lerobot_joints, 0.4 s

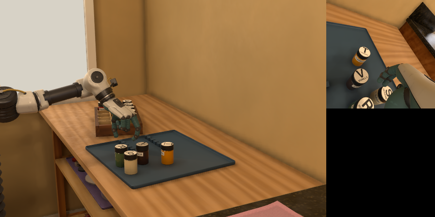R joints 18 69 83 37 -76 55, 445 -691 123, 0 0 -100, 50 -87 0, 58, tips 15 10 124, 24 83 125, 7 83 125, -10 40 66, -22 39 60. Torso joints 252. Base. Camera -362 -2000 637, 58 77 -26, 80 -60 -1
{"j1.pos": 17.8, "j2.pos": 68.7, "j3.pos": 82.8, "j4.pos": 37.4, "j5.pos": -76.0, "j6.pos": 54.7, "grip.pos": 60, "thumb_x.pos": 14.9, "thumb_y.pos": 10.2, "thumb_z.pos": 124.3, "index_x.pos": 24.0, "index_y.pos": 83.1, "index_z.pos": 125.3, "middle_x.pos": 6.6, "middle_y.pos": 83.4, "middle_z.pos": 125.3, "ring_x.pos": -9.9, "ring_y.pos": 40.0, "ring_z.pos": 66.0, "little_x.pos": -21.5, "little_y.pos": 39.1, "little_z.pos": 60.0, "t1.pos": 251.5, "forward.pos": 0.0, "left.pos": 0.0, "turn_left.pos": 0.0}

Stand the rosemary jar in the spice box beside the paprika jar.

{"j1.pos": 18.2, "j2.pos": 68.4, "j3.pos": 81.1, "j4.pos": 37.8, "j5.pos": -75.0, "j6.pos": 53.6, "grip.pos": 60, "thumb_x.pos": 14.9, "thumb_y.pos": 10.3, "thumb_z.pos": 124.4, "index_x.pos": 24.0, "index_y.pos": 82.9, "index_z.pos": 125.3, "middle_x.pos": 6.6, "middle_y.pos": 83.9, "middle_z.pos": 125.3, "ring_x.pos": -10.0, "ring_y.pos": 39.9, "ring_z.pos": 66.1, "little_x.pos": -21.4, "little_y.pos": 39.1, "little_z.pos": 59.5, "t1.pos": 251.5, "forward.pos": 9.0, "left.pos": 37.0, "turn_left.pos": -1.4}
